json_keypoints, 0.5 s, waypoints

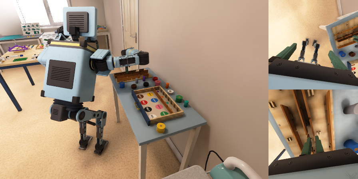R 425 -320 65, 1 0 -100, -80 -60 0, 15. L 366 16 303, 0 0 -100, 0 -100 0, 110. Base. Camera -846 -826 720, 80 27 -54, 31 -95 -2
{"right": {"points": [424.0, -319.8, 185.3, 438.8, -309.9, 65.4, 411.2, -330.7, 65.2]}, "left": {"points": [365.8, 15.6, 423.1, 365.9, -49.4, 303.1, 365.8, 80.6, 303.1]}, "base": [0.0, 0.0, 0.000]}

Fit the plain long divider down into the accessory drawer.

{"right": {"points": [422.5, -323.4, 154.0, 437.6, -313.3, 34.1, 410.0, -334.2, 33.9]}, "left": {"points": [366.0, 16.0, 423.4, 366.1, -49.0, 303.4, 366.0, 81.0, 303.4]}, "base": [0.0, 0.1, 0.000]}
